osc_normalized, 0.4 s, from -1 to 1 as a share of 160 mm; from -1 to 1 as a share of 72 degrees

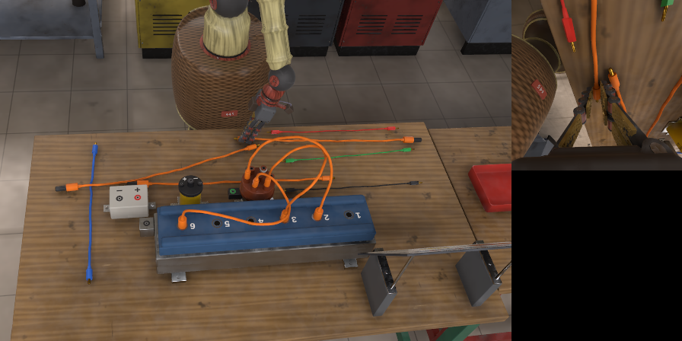R 373 23 847, -3 -30 -95, 99 -11 0, 15. Base. Camera 1589 -351 2262, -59 21 -78, 20 97 11

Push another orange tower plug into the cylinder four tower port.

[0.041, -0.053, 0.184, 0.021, -0.003, 0.001, 1.00, 0.000, 0.000, 0.000]
